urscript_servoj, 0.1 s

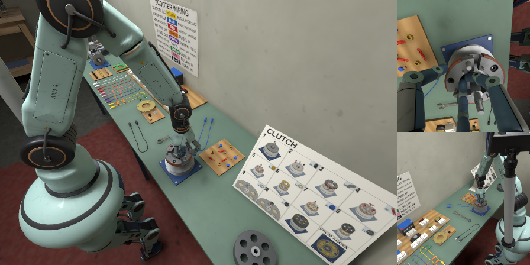R joints 18 21 128 6 26 -161, 344 -114 103, -1 1 -100, -73 68 1, 26, tips 0 -42 146, 7 7 145, -11 4 145. Torso joints 289. Base. Camera 109 -535 736, 41 55 -73, 79 -61 -2
servoj([0.3122, 0.3591, 2.2331, 0.1114, 0.4455, -2.8064])
rq_move(207)
set_thumb([0.000, -0.042, 0.146])
set_index([0.007, 0.007, 0.145])
set_middle([-0.011, 0.004, 0.145])
set_torso([0.289])
set_base([0.000, 0.000, 0.0000])

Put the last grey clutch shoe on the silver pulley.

servoj([0.3129, 0.3417, 2.2330, 0.1078, 0.4631, -2.8032])
rq_move(211)
set_thumb([0.000, -0.033, 0.146])
set_index([0.009, 0.009, 0.146])
set_middle([-0.012, 0.007, 0.146])
